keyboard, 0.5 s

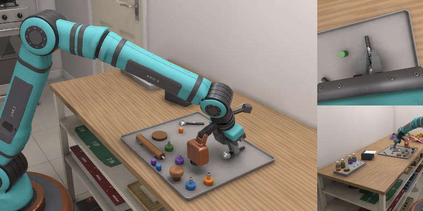R 251 656 1016, 35 91 23, 55 0 -84, 8. Base. Camera 680, 0 44 90, 100 0 0

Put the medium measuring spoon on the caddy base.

> a61 r29 w74 k6 q13 j7 x8
